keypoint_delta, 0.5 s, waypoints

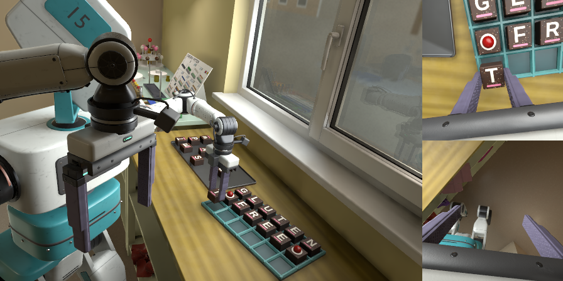R -118 356 435, 0 100 0, -49 0 -87, 128. L 89 658 987, 0 100 0, 58 0 -81, 44. Base. Camera 726, 4 42 91, 99 -10 0

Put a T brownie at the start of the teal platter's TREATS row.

R499500499500500500500500500 L501518500497500504502500497 B500500500
